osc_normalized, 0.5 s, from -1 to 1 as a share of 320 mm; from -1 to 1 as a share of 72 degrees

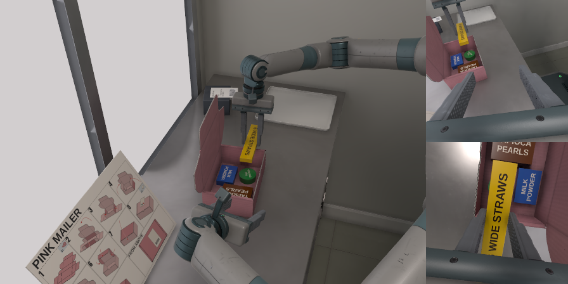R 636 -185 129, -2 14 -99, 100 10 -1, 40. L 530 231 246, -12 -86 -49, -99 14 0, 80. Base. Camera 304 963 1051, 30 -73 -61, -93 -35 -4

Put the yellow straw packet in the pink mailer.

[0.034, 0.235, -0.058, 0.002, 0.001, 0.012, 0.40, 0.000, 0.002, 0.000, 0.000, 0.000, 0.000, -0.26, 0.000, 0.000, 0.000]
